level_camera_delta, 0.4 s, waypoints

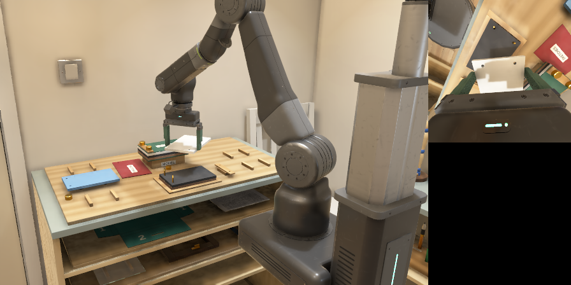R -104 413 1253, 0 100 0, -94 0 34, 109. Base. Camera 550, 0 31 95, 100 -1 0

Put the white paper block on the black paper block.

R490527460501568500491 B500500500
